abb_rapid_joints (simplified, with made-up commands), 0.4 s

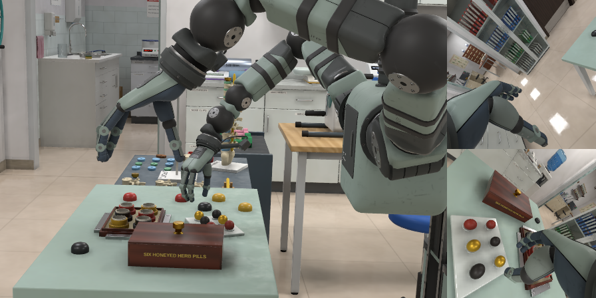R joints 150 52 -2 114 5 -20 -90, 442 -297 73, -1 0 -100, 60 80 -1, 42, tips 13 12 104, 20 67 106, 6 67 106, -8 34 55. L joints 167 61 41 102 74 -15 -54, 467 377 309, 0 0 -100, -100 0 0, 81, tips 13 10 103, 18 -89 104, 3 -89 105, -11 -90 102. Torso joints 676. Base. Camera 329 1215 482, 3 -98 -19, -100 -4 3
T_ROB_R: MoveAbsJ [150.0,52.0,-1.7,114.1,5.5,-19.9,-89.8], v10, fine, tool0;
T_ROB_R: g_MoveTo 42.1;
T_ROB_R: Set_thumb [12.6,12.1,104.3];
T_ROB_R: Set_index [20.0,66.8,105.7];
T_ROB_R: Set_middle [5.5,66.7,105.5];
T_ROB_R: Set_ring [-8.4,33.7,55.3];
T_ROB_L: MoveAbsJ [166.8,61.1,41.3,102.5,73.8,-14.9,-54.5], v10, fine, tool0;
T_ROB_L: g_MoveTo 80.6;
T_ROB_L: Set_thumb [12.6,10.3,103.3];
T_ROB_L: Set_index [17.7,-89.0,104.3];
T_ROB_L: Set_middle [3.4,-89.5,105.3];
T_ROB_L: Set_ring [-10.6,-90.1,102.1];
Set_torso [675.7];
Set_base [0.0,0.0,0.0];

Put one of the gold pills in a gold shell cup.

T_ROB_R: MoveAbsJ [150.4,53.3,-1.8,115.5,6.7,-18.8,-90.8], v30, fine, tool0;
T_ROB_R: g_MoveTo 42.5;
T_ROB_R: Set_thumb [12.8,12.0,104.2];
T_ROB_R: Set_index [20.0,67.0,105.7];
T_ROB_R: Set_middle [5.5,66.5,105.5];
T_ROB_R: Set_ring [-8.4,33.8,54.5];
T_ROB_L: MoveAbsJ [166.7,61.2,41.2,102.6,73.7,-14.8,-54.4], v10, fine, tool0;
Set_base [-0.1,0.0,0.0];
